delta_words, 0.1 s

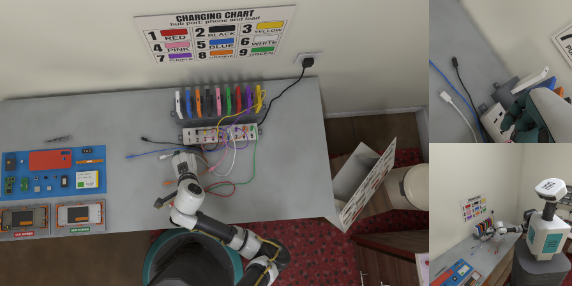R -113 1142 115, 11 99 11, -39 -6 92, 10, tips 18 29 107, 18 65 108, 7 43 74, -10 40 66, -21 39 60. Base. Camera 2091, -1 99 17, 100 1 0

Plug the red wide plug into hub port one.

R left 39 down 20 near 55 tipnear 8 ccw 3 tipleft 14 open 1t500500500m500500500r500500500l500500500 B500500500
